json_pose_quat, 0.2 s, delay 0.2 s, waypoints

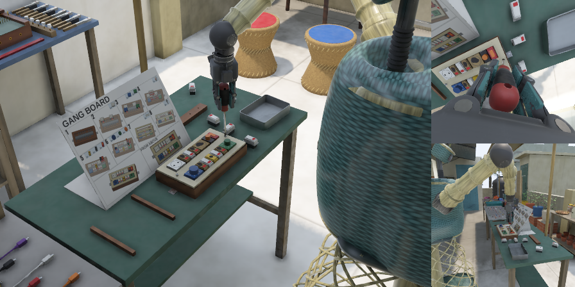R 589 -183 991, -1 0 -100, -75 -67 0, 29. Base. Camera -111 1146 1905, 39 -71 -59, -88 -47 -2
{"arm": {"position": [0.589, -0.183, 0.991], "rotation": [0.000, 0.913, -0.408, -0.003], "gripper": 0.029}, "base": [0.000, 0.000, 0.000]}

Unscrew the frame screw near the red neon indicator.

{"arm": {"position": [0.589, -0.183, 0.989], "rotation": [0.000, 1.000, 0.012, 0.002], "gripper": 0.000}}
